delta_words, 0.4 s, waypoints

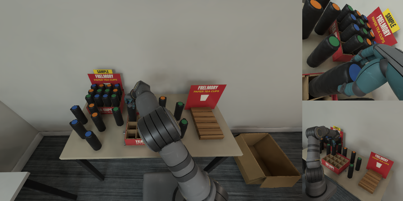R -128 563 511, 0 100 0, -72 0 70, 37, tips 12 13 104, 18 62 105, 4 63 105. Base. Camera 1541, 0 71 70, 100 0 0

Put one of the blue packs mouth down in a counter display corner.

R left 2 down 56 near 2 tipaway 1 tipright 1 close 15t501517497i499489498m500493499 B500500500
